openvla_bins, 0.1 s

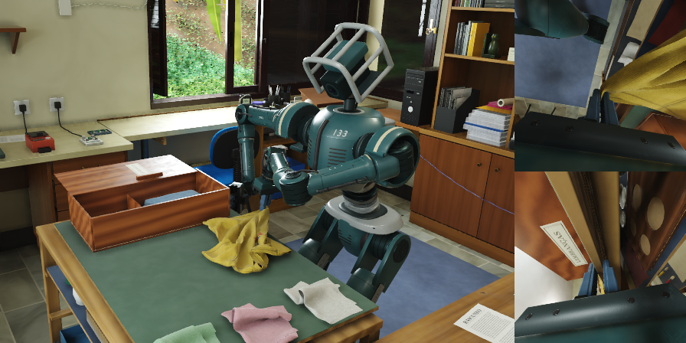R -121 132 1922, -42 31 -85, 0 94 34, 12. L 25 132 1854, -19 88 43, -79 12 -60, 4. Base. Camera 764, 3 -95 -32

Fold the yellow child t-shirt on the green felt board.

128 128 128 128 128 128 15 130 128 129 128 128 128 0 128 128 128
